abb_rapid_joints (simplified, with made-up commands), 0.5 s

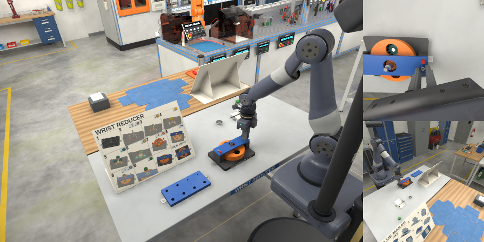R joints -18 25 110 -1 45 -1, 386 107 84, 0 -1 -100, 34 -94 1, 14. Torso joints 526. Base. Camera -297 797 834, 74 -37 -56, -49 -87 -8
MoveAbsJ [-18.4,24.7,109.9,-0.6,45.5,-1.2], v10, fine, tool0;
g_MoveTo 13.7;
Set_torso [526.1];
Set_base [0.0,0.0,0.0];

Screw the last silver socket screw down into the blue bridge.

MoveAbsJ [-17.8,24.9,109.5,-0.7,45.6,-38.2], v10, fine, tool0;
g_MoveTo 0.0;
